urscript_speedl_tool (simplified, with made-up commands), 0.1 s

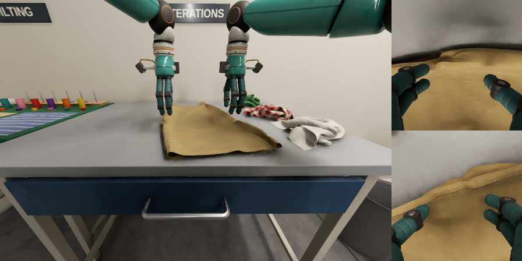R 118 95 441, -1 100 0, 7 0 -100, 74, tips 0 -46 145, 12 45 146, -12 45 147. L -92 96 433, -1 100 0, -4 0 100, 73, tips 0 46 145, 12 -44 147, -12 -45 147. Base. Head 0 23. Camera 923, 0 39 92, 100 0 0

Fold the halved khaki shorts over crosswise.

right: speedl(in_tool([-0.014, -0.009, 0.081, 0.00, 0.00, -0.09]), a=5)
right: rq_move(104)
right: set_thumb([0.000, 0.000, 0.000])
right: set_index([0.000, 0.000, 0.000])
right: set_middle([0.000, 0.000, 0.000])
left: speedl(in_tool([-0.013, -0.001, 0.080, 0.01, 0.01, -0.04]), a=5)
left: rq_move(105)
left: set_thumb([0.000, 0.000, 0.000])
left: set_index([0.000, 0.000, 0.000])
left: set_middle([0.000, 0.000, 0.000])
set_base([0.000, 0.000, 0.00])
set_head([0.00, 0.00])
